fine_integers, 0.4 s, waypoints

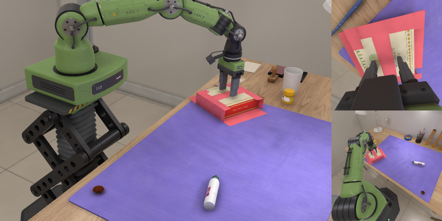R 443 365 75, 0 0 -100, 89 -45 0, 53. Camera 966 -978 750, -45 76 -48, 85 52 3
44323,36527,7506,26751,16403,-35,5311

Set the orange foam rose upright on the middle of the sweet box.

44052,34593,10820,26752,16403,-3,5311
